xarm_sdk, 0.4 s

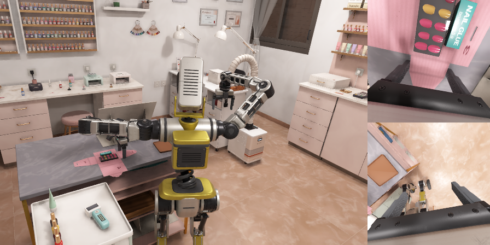R 378 -272 317, 0 0 -100, 0 -100 0, 110. L 329 378 13, 0 0 -100, 92 38 0, 91. Base. Camera -1159 191 898, 91 -13 -41, -11 -99 6
right.set_servo_cartesian([377.9, -271.8, 316.8, -180.0, 0.0, 0.0])
right.set_gripper_position(850)
left.set_servo_cartesian([328.6, 377.7, 12.6, -179.8, 0.0, 112.6])
left.set_gripper_position(704)
base.move(0.0, 0.0, 0.0)

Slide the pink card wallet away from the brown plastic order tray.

right.set_servo_cartesian([377.9, -271.8, 316.7, -180.0, 0.0, 0.0])
left.set_servo_cartesian([334.9, 446.1, 13.5, -179.8, -0.1, 115.9])
left.set_gripper_position(678)
